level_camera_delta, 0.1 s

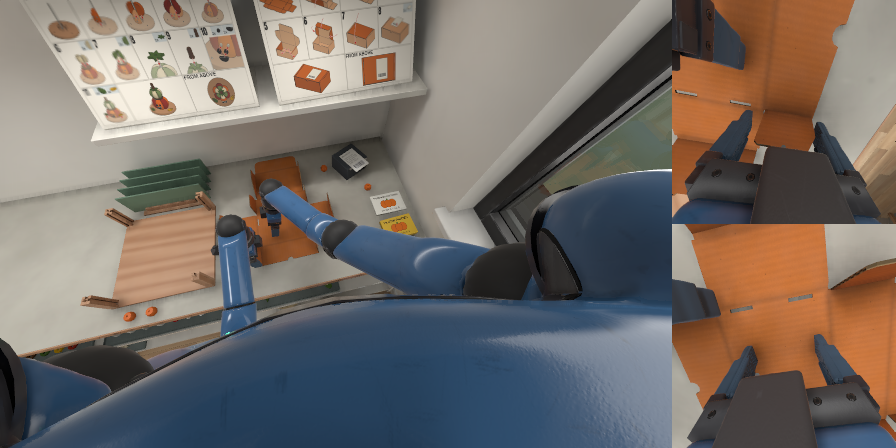R -253 813 412, -20 98 -5, -24 0 97, 83. L -299 795 282, -1 100 2, 25 2 -97, 86. Base. Camera 831, 0 89 45, 100 0 0

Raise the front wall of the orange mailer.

R501513499499500500501 L497491509500499500500
